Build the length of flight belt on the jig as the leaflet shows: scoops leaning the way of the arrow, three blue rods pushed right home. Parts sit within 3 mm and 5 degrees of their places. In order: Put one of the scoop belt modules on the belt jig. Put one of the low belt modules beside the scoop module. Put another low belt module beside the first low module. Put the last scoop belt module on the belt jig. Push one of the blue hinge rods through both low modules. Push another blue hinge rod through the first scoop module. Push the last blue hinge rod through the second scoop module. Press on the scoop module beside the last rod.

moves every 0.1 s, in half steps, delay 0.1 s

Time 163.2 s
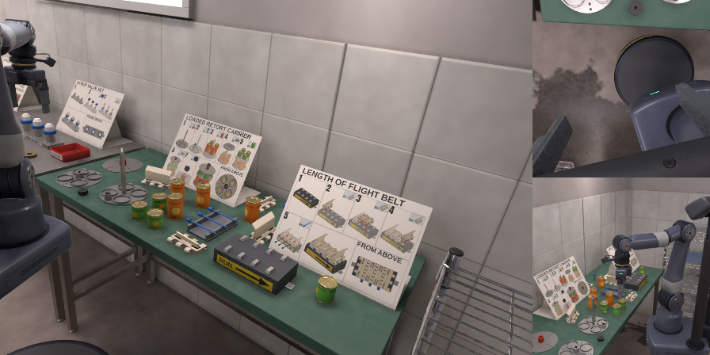C523 R318586546499600500597501476110e344521466

hold
B502496495
B507486482
R506500500 B514472465
B519461451
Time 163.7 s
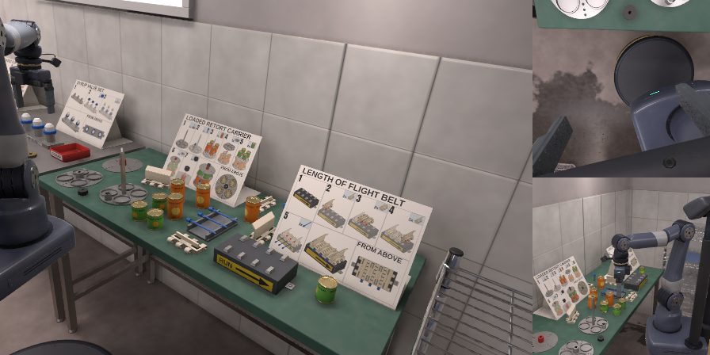C523 R325586548500600500596500472110e347521467

R506500502 B522453441
B524448435
B523449436
B521453441
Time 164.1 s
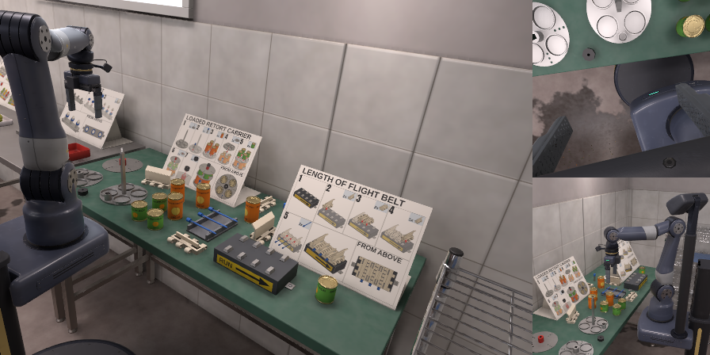C523 R365586552499600500590500455110e369521468

B518463453
B513474467
B506488484
hold
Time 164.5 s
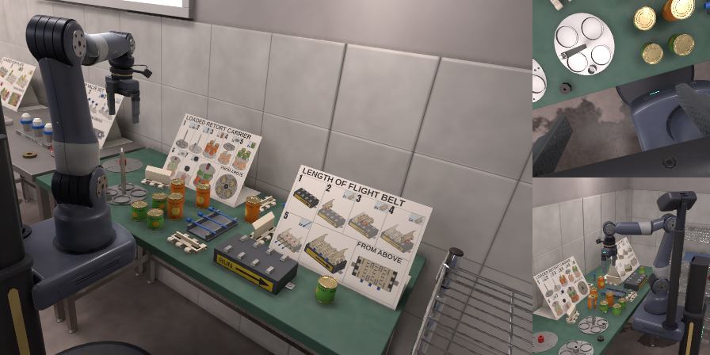C523 R392586551499600500583501445110e388521467

hold
hold
hold
R507512515498506499460
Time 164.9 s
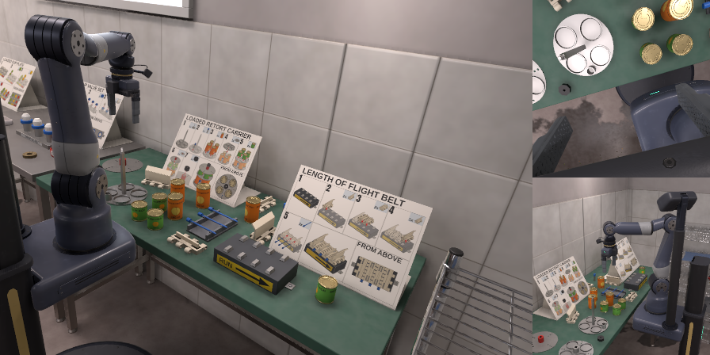C523 R392586551499600500583500444110e389521467

R511526534497514497460
R518544557496528494460
R523556572495540492460
R525564583493548491460
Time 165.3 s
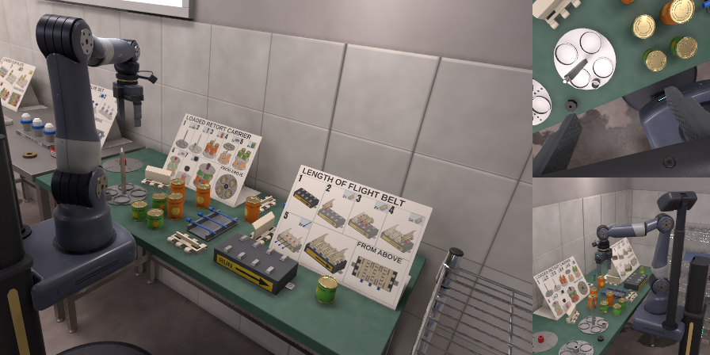C523 R394593560502600497574496432085e389521476

R526570588491552490460
R526572588488554491461
R526574588488556493500
R524574587489554494500
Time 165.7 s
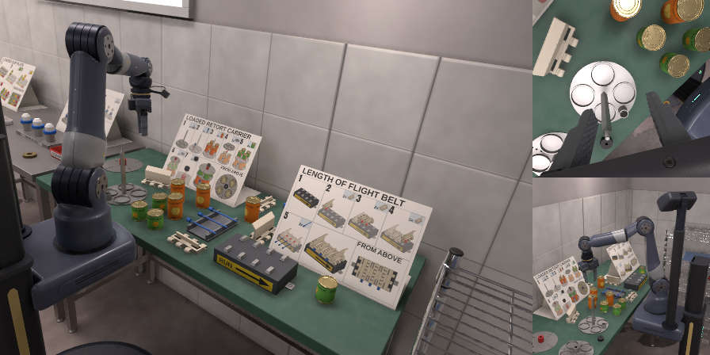C523 R399609579505599486541485410049e391525503

R523574585489554496500
R521576582488554498500
R520580580487554500500
R518582574487552500500
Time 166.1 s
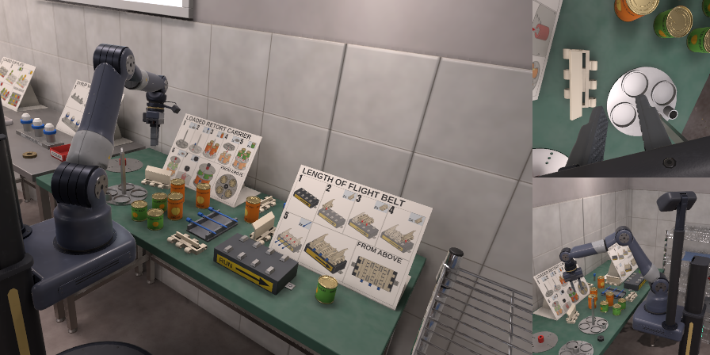C523 R404625598500597474502474403032e395539530

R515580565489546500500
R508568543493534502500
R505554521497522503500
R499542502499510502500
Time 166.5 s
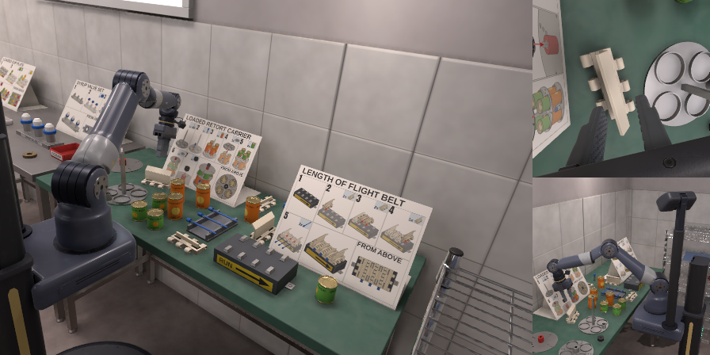C523 R406642611491594468473466410032e400558549

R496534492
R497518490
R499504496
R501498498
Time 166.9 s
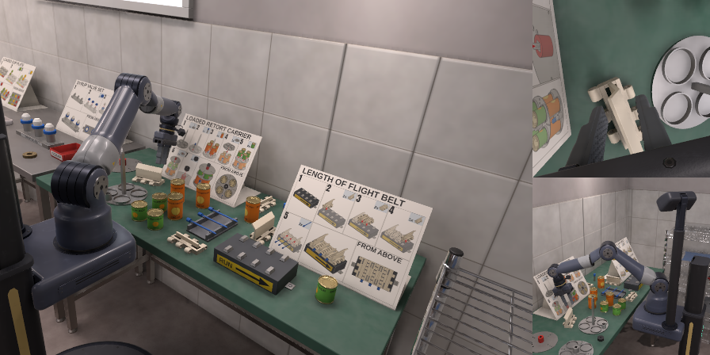C523 R406648610489594468471466411032e401561551

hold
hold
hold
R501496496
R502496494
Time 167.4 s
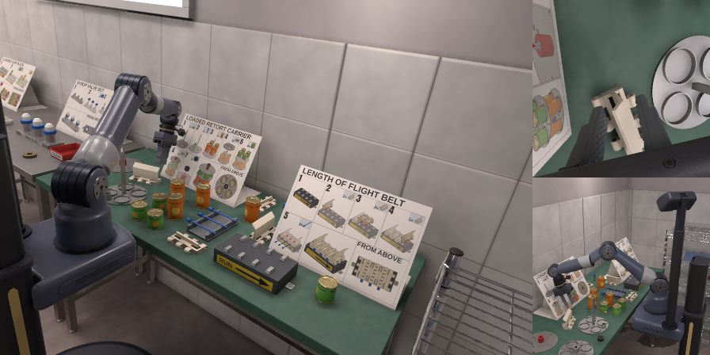C523 R406648610489594468471466411032e401561551

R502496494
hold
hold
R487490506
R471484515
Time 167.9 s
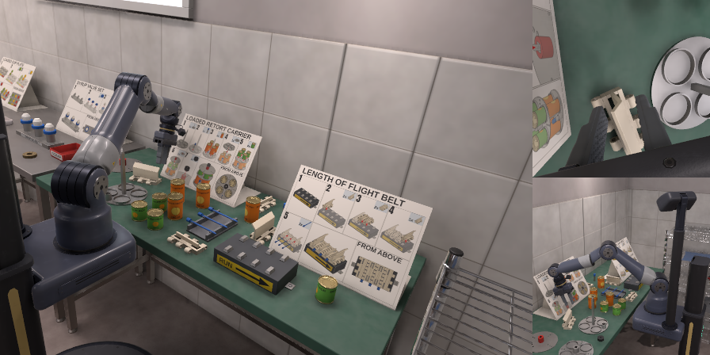C523 R406648610489594468471466411032e401561551

R453480524501498498500
R444484526501496498500
R441500521500494500500
R452524508500496500500
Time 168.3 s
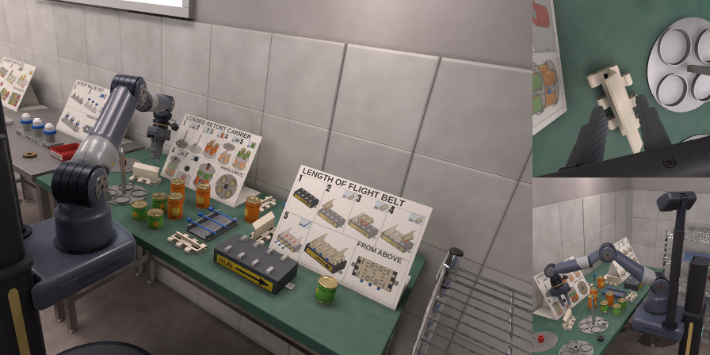C523 R397644615491594468472467410032e396563553

R471544492502498501500
R486560480
R496560477
R495552479
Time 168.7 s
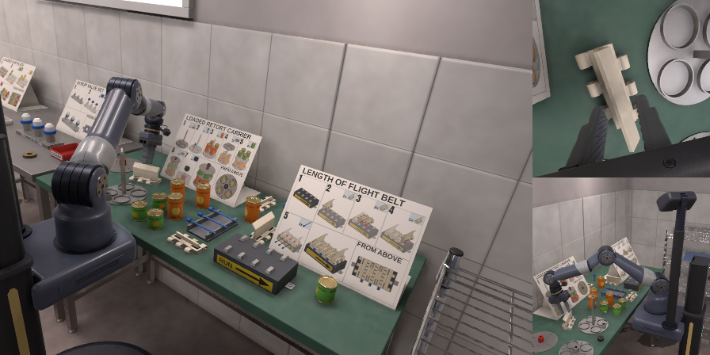C523 R390654614491594468474467409032e393566555

R495538483
R498526489
R501512492
R501502496
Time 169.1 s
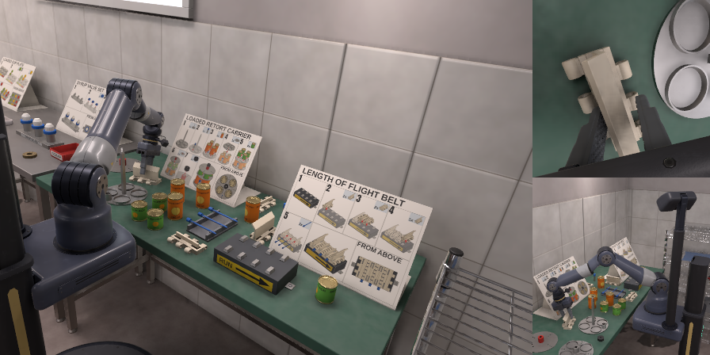C523 R389663611491594468474467409032e392567555

R501498498
R501498498500498500468
hold
R499498497500500500500
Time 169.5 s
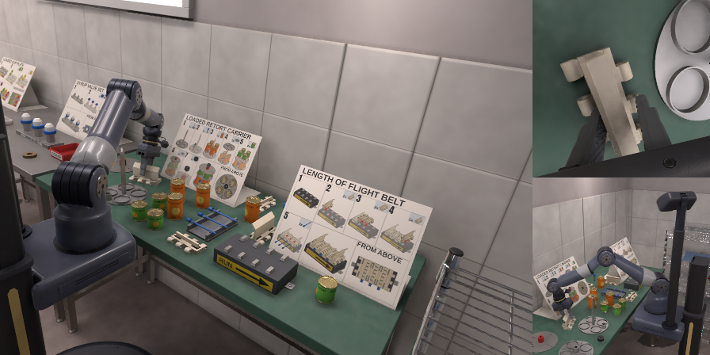C523 R389664611491594468475467409029e392567555

hold
hold
hold
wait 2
R501480498
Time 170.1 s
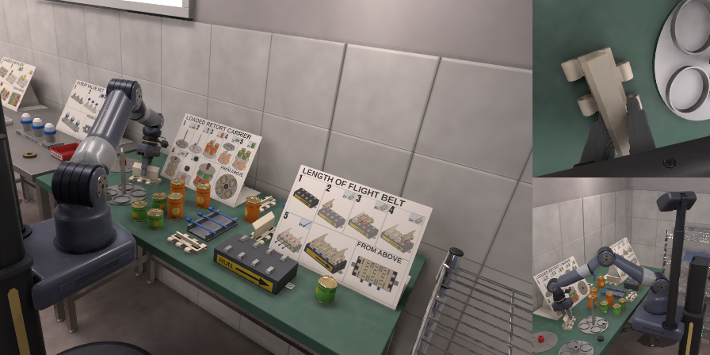C523 R389664611491594468475467409015e392567556

R501458496
R505428493500502500500
R511410487500504500500
R529408468500512500500
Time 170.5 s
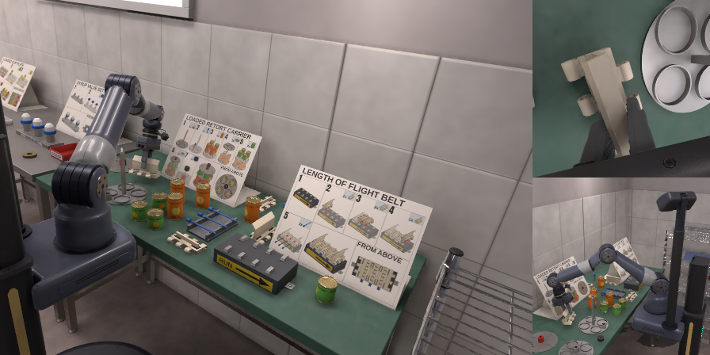C523 R389653610491594468474467409015e392563553

R545420446500522500500
R563444427500530500500
R573466416500536500500
R577482411499540502500
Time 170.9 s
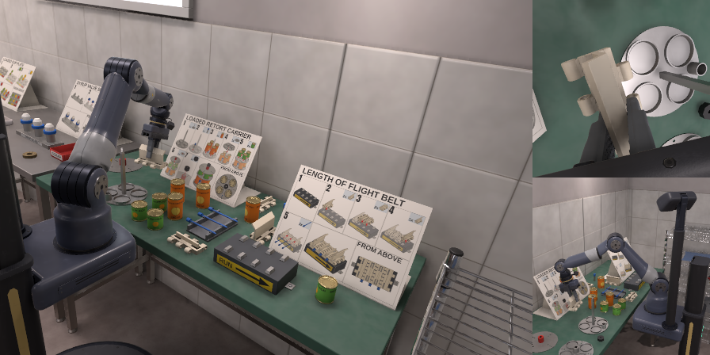C523 R402638596484594471454467417015e400545537

R577490411498540499500
R579494410498542499500
R580496408500542500500
R579498410500542500500
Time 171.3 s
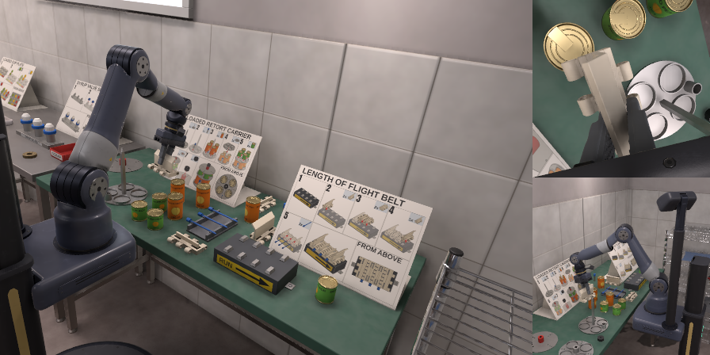C523 R417637579476594476434466433015e406538527

R579498411498542499500
R579498411498544499500
R578498409500542500500
R576498408501540498500
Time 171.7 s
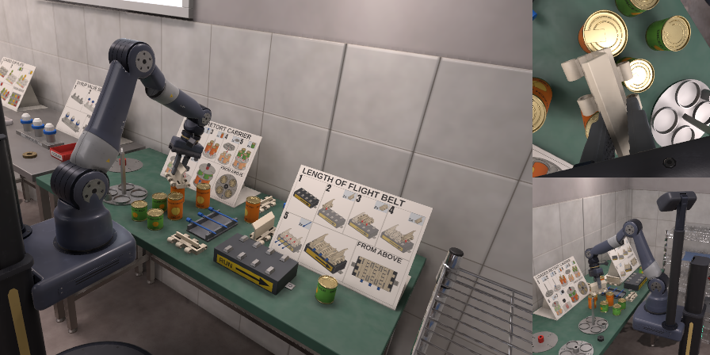C523 R437637558469594486414466462015e415532510

R576496408499540497500
R575494410498540499500
R578494409500540500500
R576494408500536500500
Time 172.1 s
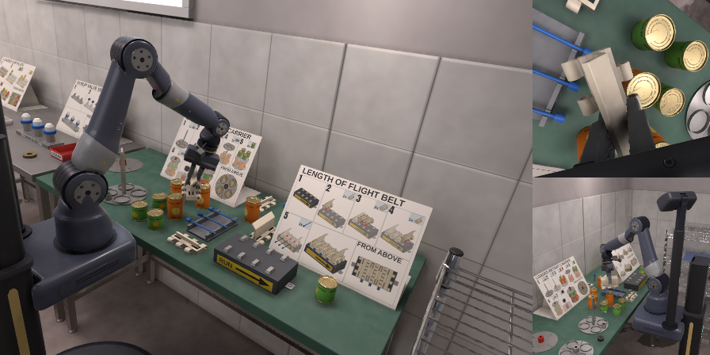C523 R452636541466594495407466486015e419530502

R574492406498536499500
R574492406498536499500
R574494406498538499500
R576498408498538499500
